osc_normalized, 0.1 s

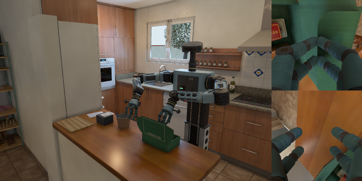R 615 -171 1129, 63 22 -74, -70 -24 -67, 45, tips 18 -30 132, 19 31 131, -19 31 131, -19 -31 131. L 531 64 1120, 66 1 -75, 75 2 66, 0, tips 19 6 131, 19 -4 131, -19 -3 131, -19 7 130. Base. Camera 1469 780 1627, -68 -70 -23, -72 69 -1

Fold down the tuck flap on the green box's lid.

[0.001, 0.003, 0.000, 0.000, 0.000, 0.000, 0.19, 0.000, 0.000, 0.000, 0.000, 0.000, 0.000, 0.000, 0.000, 0.000, 0.000, 0.000, 0.000, 0.000, 0.000, 0.000, 0.000, 0.000, 0.000, 1.00, 0.000, 0.000, 0.000, 0.000, 0.006, -0.006, 0.000, 0.007, -0.009, 0.000, -0.006, -0.006, 0.000, 0.000, 0.000]
